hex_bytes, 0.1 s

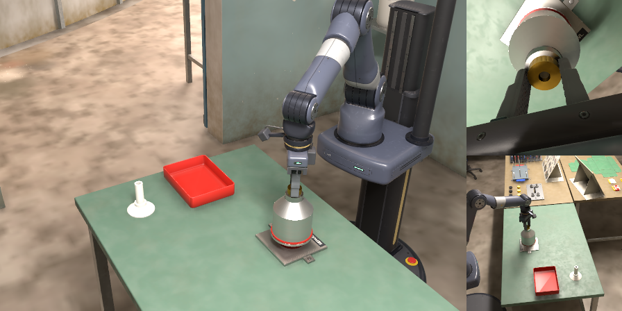R 157 810 1185, 0 100 0, 6 0 100, 35. Camera 990, 0 52 86, 100 0 0

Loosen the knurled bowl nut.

7FE8068007FF80051CFFF
